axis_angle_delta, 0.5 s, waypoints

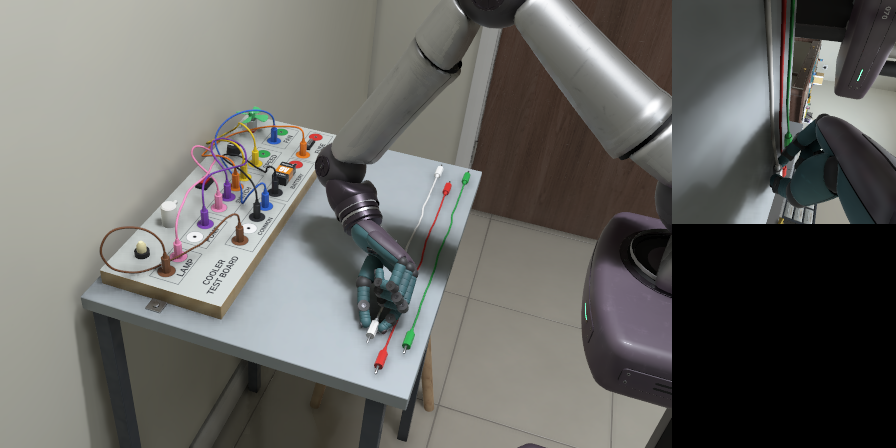R 415 98 831, -1 83 -56, -100 0 2, 2, tips 15 34 124, 16 59 126, 6 43 74, -10 40 66, -21 39 59. Base. Camera 288 787 1534, 22 -76 -61, -94 -32 7

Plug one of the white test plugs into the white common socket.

position: 0.0 0.0 0.0; gripper: 0.1; thumb: 0.2 1.2 -0.4; index: 0.2 -1.2 -0.4; middle: 0.0 0.0 -0.3; ring: 0.0 0.0 -0.3; little: 0.1 0.1 -0.2
base: 0.0 0.0 0.0
